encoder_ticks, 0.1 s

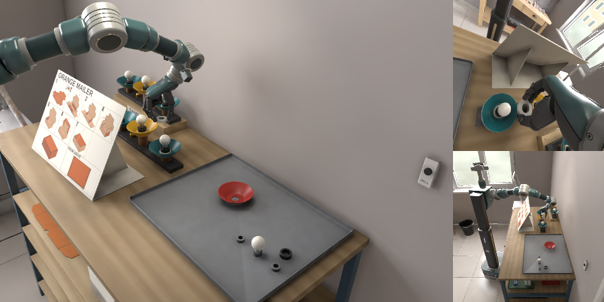R joints 35 114 -89 60 -19 92 35, 109 -656 173, 0 0 -100, 29 96 0, 31, tips 15 16 124, 24 61 125, 6 63 126, -10 42 58, -22 41 52. Torso joints 790. Base. Camera -1075 -285 787, 76 -40 -52, -45 -89 3
2447,3342,1036,2726,1829,3093,2443,31,15,16,124,24,61,125,6,63,126,-10,42,58,-22,41,52,790,0,0,2048

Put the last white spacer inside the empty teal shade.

2425,3347,1110,2785,1854,3022,2581,16,16,25,123,23,57,124,6,59,124,-11,42,57,-21,40,53,790,0,0,2048
